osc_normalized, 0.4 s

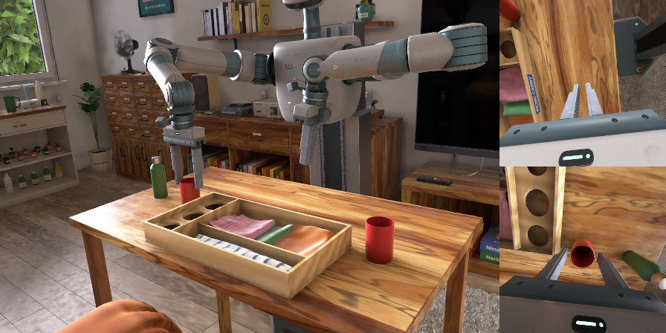R 652 -106 81, 0 0 -100, 0 -100 0, 74. L 439 170 132, 0 -17 -99, -100 0 0, 16. Base. Camera 1425 802 460, -73 -63 -28, -64 77 -6

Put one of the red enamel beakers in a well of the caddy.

[0.000, 0.000, -0.055, 0.000, 0.000, 0.000, -0.16, 0.000, 0.000, 0.000, 0.000, 0.000, 0.000, 0.75, 0.000, 0.000, 0.000]
